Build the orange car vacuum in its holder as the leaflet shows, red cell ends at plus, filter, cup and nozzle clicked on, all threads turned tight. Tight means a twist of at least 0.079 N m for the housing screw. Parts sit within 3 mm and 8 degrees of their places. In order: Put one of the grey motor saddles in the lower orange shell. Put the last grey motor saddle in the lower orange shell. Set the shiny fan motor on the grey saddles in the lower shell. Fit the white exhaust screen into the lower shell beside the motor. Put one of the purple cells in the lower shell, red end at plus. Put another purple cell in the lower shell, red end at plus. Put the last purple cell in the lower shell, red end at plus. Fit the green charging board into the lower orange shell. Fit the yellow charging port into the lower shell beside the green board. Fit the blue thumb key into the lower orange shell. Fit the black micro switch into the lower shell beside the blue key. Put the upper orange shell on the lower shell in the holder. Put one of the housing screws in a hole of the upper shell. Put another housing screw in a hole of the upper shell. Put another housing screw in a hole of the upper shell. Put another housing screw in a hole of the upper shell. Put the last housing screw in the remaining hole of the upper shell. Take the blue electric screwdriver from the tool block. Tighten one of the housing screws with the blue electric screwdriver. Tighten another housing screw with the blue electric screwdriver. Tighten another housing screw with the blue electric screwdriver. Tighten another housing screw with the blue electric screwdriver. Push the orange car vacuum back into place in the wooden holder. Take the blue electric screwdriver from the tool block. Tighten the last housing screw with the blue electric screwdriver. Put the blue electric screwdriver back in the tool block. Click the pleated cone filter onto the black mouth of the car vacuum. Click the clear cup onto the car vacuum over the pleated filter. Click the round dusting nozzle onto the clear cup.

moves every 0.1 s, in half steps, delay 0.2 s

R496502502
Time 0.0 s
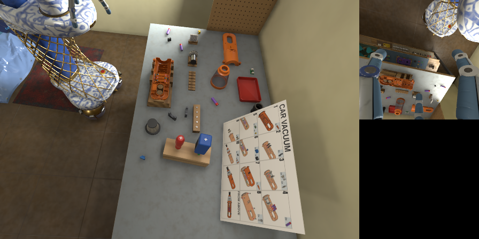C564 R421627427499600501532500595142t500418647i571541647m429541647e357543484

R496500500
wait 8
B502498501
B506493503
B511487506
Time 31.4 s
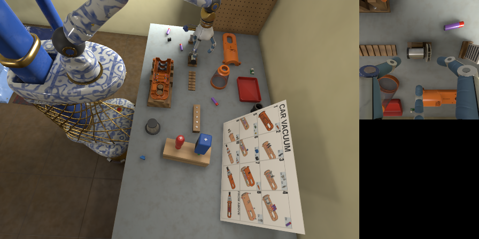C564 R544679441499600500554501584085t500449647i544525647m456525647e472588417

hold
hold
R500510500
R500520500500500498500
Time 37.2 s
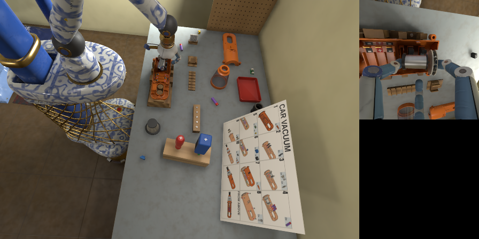C564 R501680418500598522549481585058t500458646i535524646m477513643e443562396

R501500506t500508499i497486499m492504503
R501500506494500499500t500506499i498489499m491505503
R501502506484500500500t500506499i497492499m492504502
R501504508478500500500t500505499i496493499m495503501
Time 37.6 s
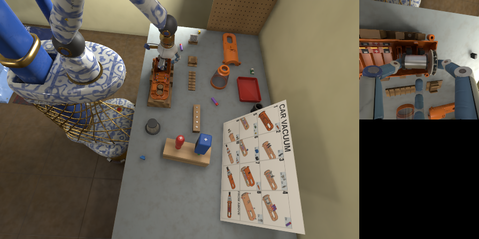C564 R501681420500598521549482585060t500457647i537523647m475514644e443562397

R501504508478500500500t500508499i493491498m499500500
R500504504480500500500t500511498i487487497m506497499
R500506500486500502500t500516497i482485495m512494497
R500506500i482484494m511494496
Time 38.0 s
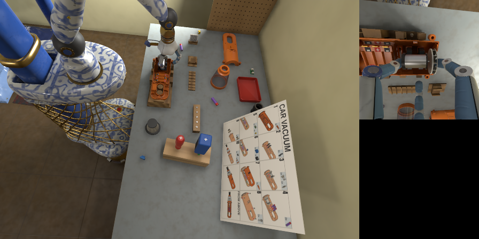C564 R502682421500600506549495587065t500457647i538523647m470517645e443562402

R498506498498500500500t500513497i487485495m504498498
R498504498t500510498i492486497m496502501
Rt500507499i496488499m491505503
Rt500506499i498490499m491505503
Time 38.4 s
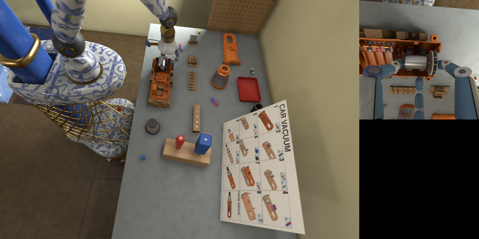C564 R501683420500600501549499587056t500457647i534524646m480512642e445563404

R500500500t500505499i498492499m493504502
Rt500504499i497493499m495503501
Rt500507499i493491498m499500500
Rt500510498i488488497m505497499
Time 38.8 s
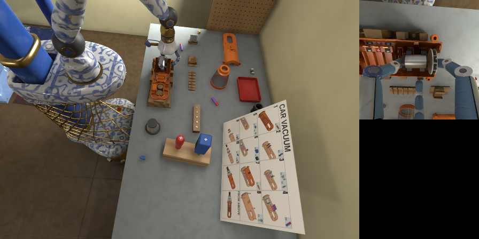C564 R501683420500600501549499587065t500457647i538523647m471517646e445563405

Rt500505499i494494499m503498499
Rt500499500i501500500m499501500
Ri502500500
Rt500498500i503501500m496503501
